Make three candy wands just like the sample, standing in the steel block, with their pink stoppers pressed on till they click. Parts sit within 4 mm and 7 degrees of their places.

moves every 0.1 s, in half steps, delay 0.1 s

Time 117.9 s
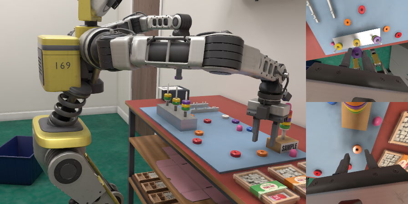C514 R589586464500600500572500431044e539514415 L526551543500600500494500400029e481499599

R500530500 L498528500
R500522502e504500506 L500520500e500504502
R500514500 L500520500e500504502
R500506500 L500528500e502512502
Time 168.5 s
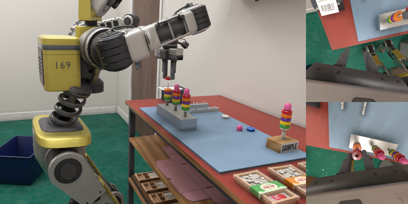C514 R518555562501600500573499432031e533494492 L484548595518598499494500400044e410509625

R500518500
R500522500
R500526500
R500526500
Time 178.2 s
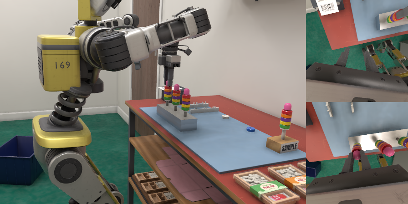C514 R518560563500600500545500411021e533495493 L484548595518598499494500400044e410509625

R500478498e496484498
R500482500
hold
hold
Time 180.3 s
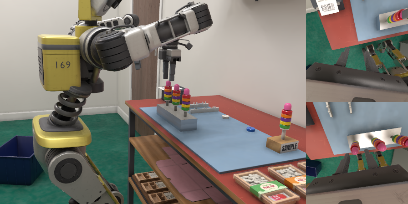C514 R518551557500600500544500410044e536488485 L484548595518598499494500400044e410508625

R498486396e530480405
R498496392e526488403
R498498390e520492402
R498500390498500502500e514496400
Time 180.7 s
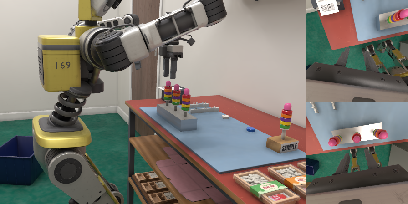C514 R518548535501600501544500410044e541485464 L484548595518598499494500400044e410509625

R498498390
R498500390
R498500390
R498498394
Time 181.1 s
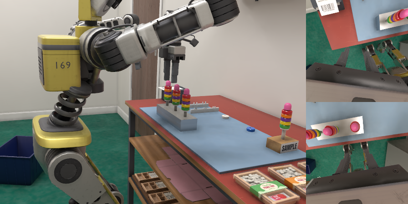C514 R517547511500600501544501410044e542487440 L484548595518598499494500400044e410509625

R498498402
R498500422
R499500444e479510440
R499500470
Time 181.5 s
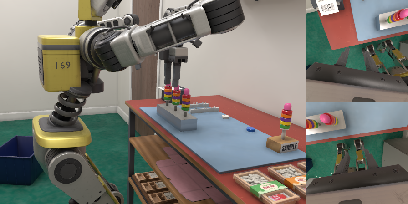C514 R517547492500600501544501410044e537491422 L484548595518598499494500400044e410509625

hold
hold
hold
hold
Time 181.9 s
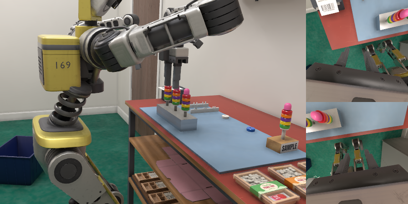C514 R517547490500600500544500410044e537491421 L484548595518598499494500400044e410508625

hold
R500500500
hold
hold
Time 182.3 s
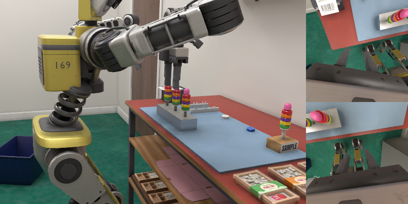C514 R517547490500600500544500410044e537491421 L484548595518598499494500400044e410508625

hold
hold
hold
hold
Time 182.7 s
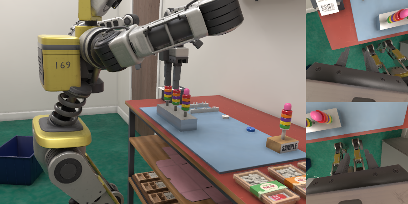C514 R517547490500600500544500410044e537491421 L484548595518598499494500400044e410508625

done
